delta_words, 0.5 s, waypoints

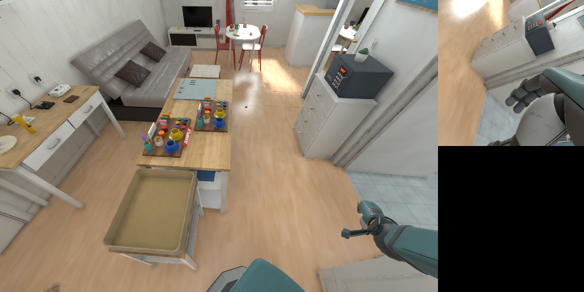R 513 615 183, 36 93 -4, 38 -11 92, 56, tips 15 11 124, 21 83 126, 4 82 126. Base. Head 46 49. Camera 1650, 0 75 66, 100 0 0

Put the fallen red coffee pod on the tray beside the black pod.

R right 0 open 1t500500500i500500500m500500500 B629513623
